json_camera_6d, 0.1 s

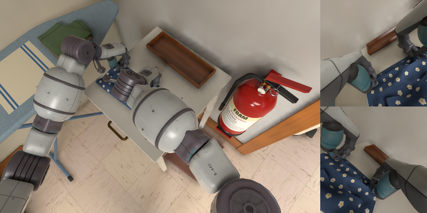R -46 -85 863, 6 37 93, 50 -82 29, 0, tips 23 57 147, 30 71 152, 6 75 152. L -177 -186 912, 7 37 93, -64 72 -25, 0, tips 23 -54 149, 30 -71 152, 6 -74 152. Base. Camera 782, -6 -37 -93
{"right": {"position": [-0.046, -0.085, 0.863], "rotation": [-0.865, -0.442, 0.239, 0.498, -0.816, 0.294], "gripper": 0.000, "thumb": [0.023, 0.057, 0.147], "index": [0.030, 0.071, 0.152], "middle": [0.006, 0.075, 0.152]}, "left": {"position": [-0.177, -0.186, 0.912], "rotation": [0.762, 0.579, -0.289, -0.644, 0.724, -0.246], "gripper": 0.000, "thumb": [0.023, -0.054, 0.149], "index": [0.030, -0.071, 0.152], "middle": [0.006, -0.074, 0.152]}, "base": [0.000, 0.000, 0.000]}

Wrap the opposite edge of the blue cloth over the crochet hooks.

{"right": {"position": [-0.047, -0.081, 0.865], "rotation": [-0.864, -0.442, 0.241, 0.499, -0.814, 0.298], "gripper": 0.000, "thumb": [0.023, 0.063, 0.146], "index": [0.030, 0.065, 0.151], "middle": [0.006, 0.072, 0.152]}, "left": {"position": [-0.181, -0.182, 0.915], "rotation": [0.762, 0.580, -0.288, -0.645, 0.722, -0.252], "gripper": 0.000, "thumb": [0.024, -0.063, 0.146], "index": [0.030, -0.063, 0.150], "middle": [0.006, -0.070, 0.151]}, "base": [0.000, 0.000, 0.000]}
